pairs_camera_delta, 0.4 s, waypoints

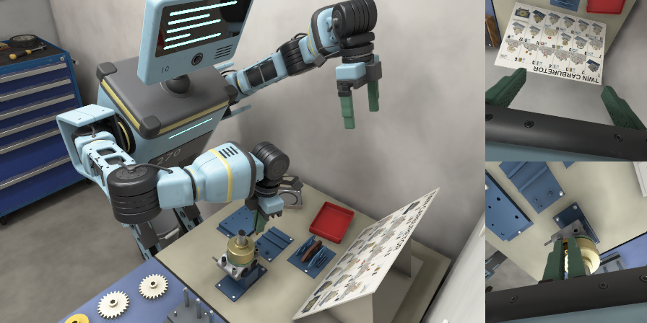R 43 171 936, -10 83 54, 46 52 -72, 7. L 271 -107 801, 21 91 37, 67 -41 62, 110. Base. Camera 833, 3 -82 -57

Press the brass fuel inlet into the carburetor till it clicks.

R: position x=-1 y=+33 z=+0 rotation rx=-0.1 ry=+1.8 rz=+1.3 grip=-6 | L: position x=+0 y=+0 z=+0 | base forward=+0 left=+0 turn_left=+0.0
